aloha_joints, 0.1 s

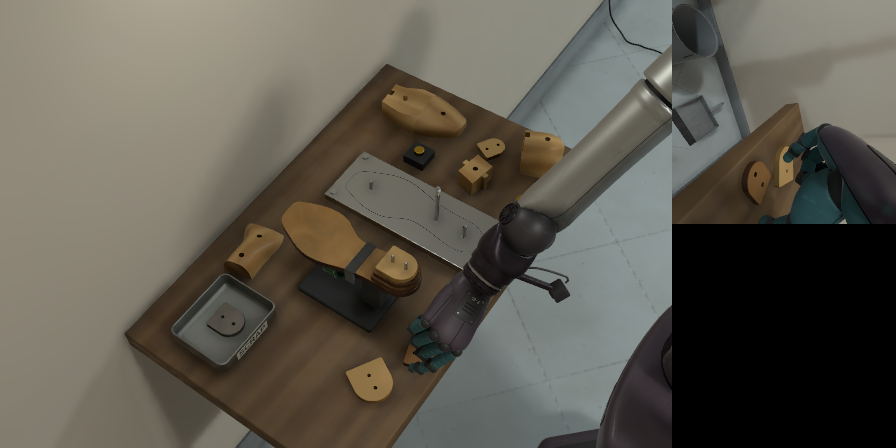R joints 54 51 60 131 44 10 -173, 415 133 41, 55 18 -82, -30 95 1, 43, tips 15 7 124, 15 87 126, 6 44 74, -10 40 66, -22 39 59. Torso joints 631. Camera 115 662 1158, 38 -45 -80, -81 -59 -5
[0.945, 0.890, 1.045, 2.291, 0.766, 0.171, -3.017, 0.45, 0.015, 0.007, 0.124, 0.015, 0.087, 0.126, 0.006, 0.044, 0.074, -0.010, 0.040, 0.066, -0.022, 0.039, 0.059, 0.631]

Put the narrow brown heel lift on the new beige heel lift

[0.932, 0.959, 1.029, 2.287, 0.739, 0.116, -3.041, 0.38, 0.015, 0.012, 0.124, 0.015, 0.083, 0.126, 0.006, 0.044, 0.074, -0.010, 0.040, 0.066, -0.021, 0.039, 0.060, 0.630]
